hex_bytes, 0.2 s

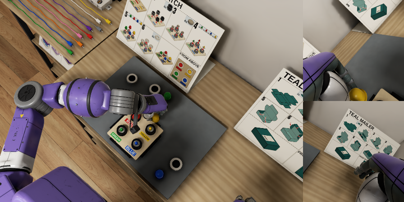R 180 719 17, 0 100 0, 77 0 63, 96, tips 15 -12 123, 21 106 124, 4 106 125, -13 107 122. L 13 893 351, 0 100 1, -90 0 -43, 13, tips 15 -26 124, 16 -62 126, 6 -45 63, -10 -42 56. Base. Camera 987, 0 91 42, 100 0 0

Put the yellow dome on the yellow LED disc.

8008008008008008000008008008008008008008008008008008008008BE9077F780381582DFFF800800800800800800800800800800800800800800800
